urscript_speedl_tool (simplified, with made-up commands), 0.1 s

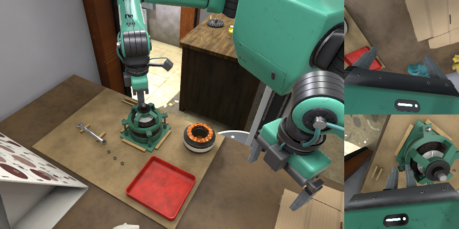R -93 529 610, 0 100 0, 19 0 -98, 17. L 216 432 262, 0 100 0, 46 0 -89, 110. Base. Camera 1446, 1 69 72, 100 -2 0

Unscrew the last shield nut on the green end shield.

right: speedl(in_tool([0.000, 0.001, 0.007, -0.01, 0.01, 2.20]), a=5)
right: rq_move(216)
left: speedl(in_tool([0.000, 0.000, 0.000, 0.00, 0.00, 0.00]), a=5)
left: rq_move(0)
set_base([0.000, 0.000, 0.00])
